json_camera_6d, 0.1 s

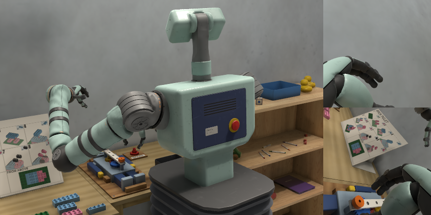R -116 148 1671, -24 92 32, -94 -30 16, 41, tips 13 13 104, 20 66 105, 5 67 105. L -319 -28 1747, 36 56 75, 8 78 -62, 41, tips 13 -13 104, 20 -66 105, 5 -66 105. Base. Camera 754, -2 -96 -27
{"right": {"position": [-0.116, 0.148, 1.671], "rotation": [-0.237, 0.261, -0.936, -0.942, -0.297, 0.156], "gripper": 0.041, "thumb": [0.013, 0.013, 0.104], "index": [0.020, 0.066, 0.105], "middle": [0.005, 0.067, 0.105]}, "left": {"position": [-0.319, -0.028, 1.747], "rotation": [0.930, -0.283, -0.235, 0.082, 0.782, -0.618], "gripper": 0.041, "thumb": [0.013, -0.013, 0.104], "index": [0.020, -0.066, 0.105], "middle": [0.005, -0.066, 0.105]}, "base": [0.000, 0.000, 0.000]}

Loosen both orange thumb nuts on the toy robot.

{"right": {"position": [-0.116, 0.148, 1.671], "rotation": [-0.237, 0.262, -0.936, -0.942, -0.297, 0.156], "gripper": 0.041, "thumb": [0.013, 0.012, 0.104], "index": [0.020, 0.066, 0.105], "middle": [0.005, 0.067, 0.105]}, "left": {"position": [-0.315, -0.011, 1.754], "rotation": [0.929, -0.187, -0.319, -0.077, 0.746, -0.661], "gripper": 0.041, "thumb": [0.013, -0.012, 0.104], "index": [0.020, -0.067, 0.105], "middle": [0.005, -0.067, 0.105]}, "base": [0.000, 0.000, 0.000]}
